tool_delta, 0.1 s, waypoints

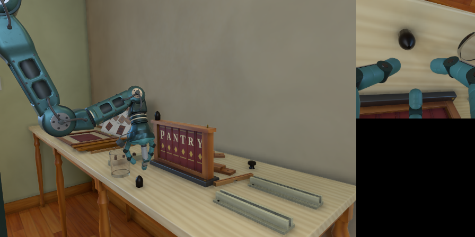R -140 272 881, -4 95 30, -37 -29 88, 45, tips 0 -31 153, 26 15 152, -27 16 152. Base. Camera 364, 0 13 99, 100 2 0

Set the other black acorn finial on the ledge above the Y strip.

R510492506507508491501t500501500i500500500m500500500 B499500500
